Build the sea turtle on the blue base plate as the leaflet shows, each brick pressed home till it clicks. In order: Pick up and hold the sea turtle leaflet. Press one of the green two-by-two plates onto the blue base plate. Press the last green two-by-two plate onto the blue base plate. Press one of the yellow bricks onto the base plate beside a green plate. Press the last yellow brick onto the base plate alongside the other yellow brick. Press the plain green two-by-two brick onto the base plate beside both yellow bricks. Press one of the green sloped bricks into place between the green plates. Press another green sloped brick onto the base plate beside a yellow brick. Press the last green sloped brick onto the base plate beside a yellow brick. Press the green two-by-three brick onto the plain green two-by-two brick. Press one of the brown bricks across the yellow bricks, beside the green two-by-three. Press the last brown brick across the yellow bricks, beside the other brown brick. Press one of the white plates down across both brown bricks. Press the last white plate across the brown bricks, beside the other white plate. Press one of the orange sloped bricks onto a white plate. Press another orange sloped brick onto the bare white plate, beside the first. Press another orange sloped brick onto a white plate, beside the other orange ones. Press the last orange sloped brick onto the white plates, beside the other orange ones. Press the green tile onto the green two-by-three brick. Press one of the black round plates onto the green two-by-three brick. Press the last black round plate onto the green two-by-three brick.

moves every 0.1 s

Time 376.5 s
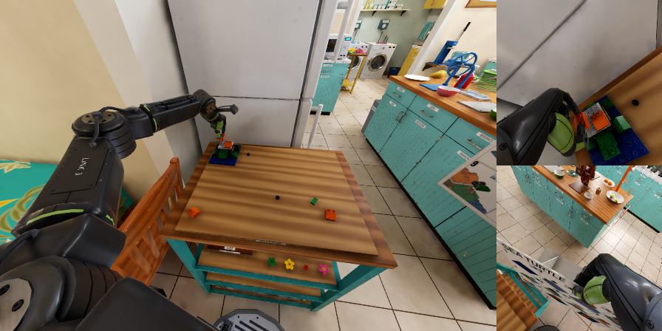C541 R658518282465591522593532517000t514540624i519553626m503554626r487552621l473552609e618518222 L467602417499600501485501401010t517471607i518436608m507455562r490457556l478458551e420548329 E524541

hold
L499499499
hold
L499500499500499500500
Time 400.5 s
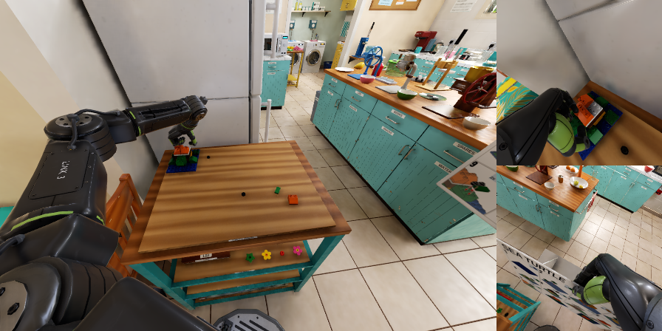C541 R658518283465591522593532517000t514540624i519553626m503554626r487552621l473552609e619518223 L432603401504599514596500473015t517474607i517432607m507456574r490459563l478460558e411547325 E524541

L523501487500519500500r500500502l501501501e490497494
L524501487499519500500r500500502
L524500486499519500500
L524500487499519500500r500501501
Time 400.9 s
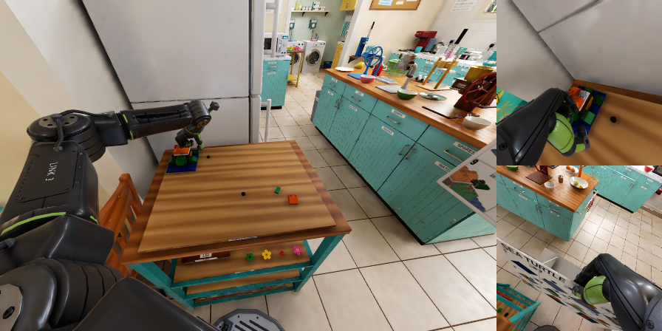C541 R658518283465591522593532517000t514540624i519553626m503554626r487552621l473552609e618517223 L441603396506599511586500450015t517474607i517432607m507456574r490459565l479461559e407546322 E524541

L523500487499519501500
L523501487499519500500
L523501487500519500500
Rt504519493i500484493m501497499 L524501487500519500500
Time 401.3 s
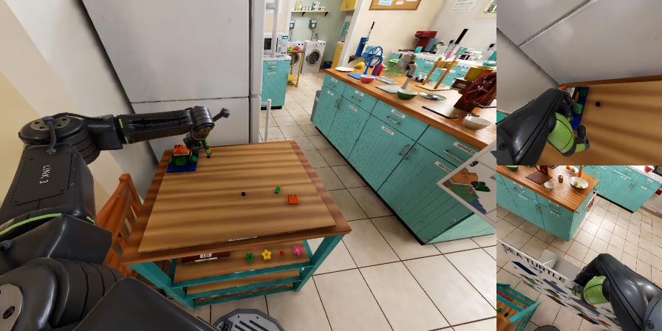C541 R658518283465591522593532517000t514540624i519553626m503554626r487552621l473552609e618517223 L453604390508599508566501425015t517474607i517432607m507456574r490460566l479461559e404546321 E524541

L524500487499519500500
L523500487499519500500e499497499
L523501487499519500500
L524501487499519501500
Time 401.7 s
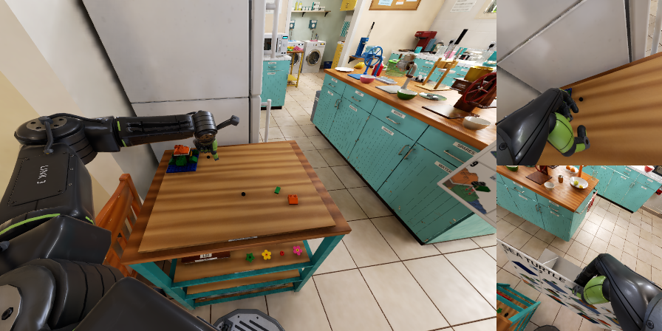C541 R658518283465591522593532517000t514540625i518553626m504553626r487552621l473552609e618518223 L464605385509600504542500409015t517474607i517432607m507456574r490460566l479461559e403546320 E524541

L524500487499519501500
L524500487499520500500
L524501486499519500500
L523501486500519500500
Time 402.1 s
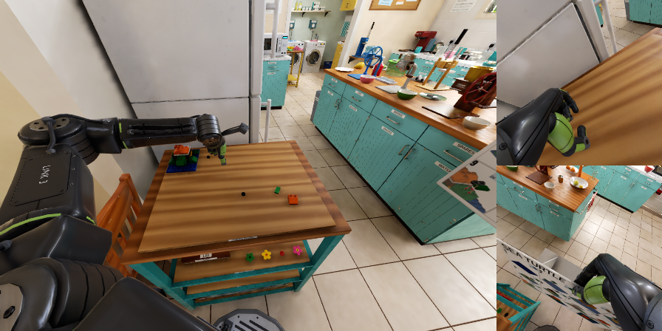C541 R658518283465591522593532517000t514540625i518553626m504553626r487552621l473552609e618518223 L473606380508600500518499402015t517474607i517432607m507456574r490460566l479461559e404546321 E524541

L524501487500519500500
L523500487500519500500e503497502
L524500487501519500500e505496503
L524500487501519500500
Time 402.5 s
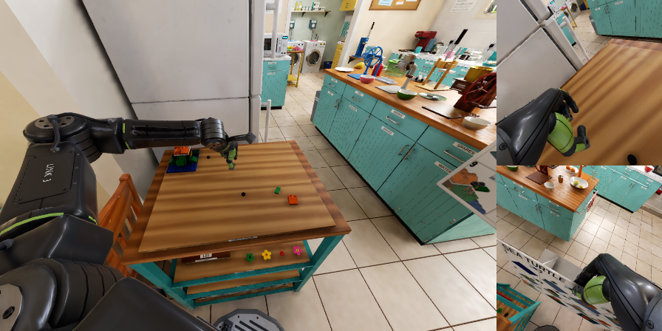C541 R658518283465591522593532517000t514540625i518553626m504553626r487552621l473552609e618518223 L484607374507600498488499401015t517474607i517432607m507456574r490460566l479461559e405546322 E524541

L523501487501519500500
L523500487501519500500
L524501486501519500500
L524501486501519500500
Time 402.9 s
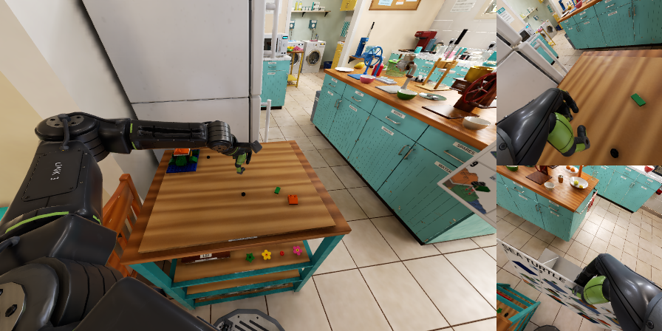C541 R658518283465591522593532517000t514540625i518553626m504553626r487552621l473552609e618518223 L496607368506600498457500410015t517474607i517432607m507456574r490460566l479461559e408546324 E524541

L524500486501519500500
L523500487500519500500e512497506
L523500487500519500500e515497507
L523500487501519500500e515499507
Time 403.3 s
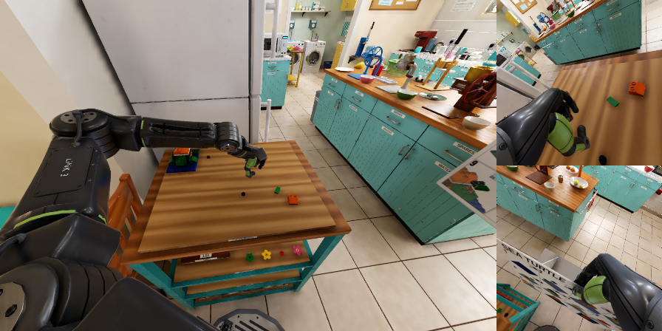C541 R658518283465591522593532517000t514540625i518553626m504553626r487552621l473552609e618518223 L507608362504600497433500425015t517474607i517432607m507456574r490460566l479461559e413545326 E524541

L524501487501519500500e515499507
L524501486501519500500
L523500486501519500500
L523500487501519500500
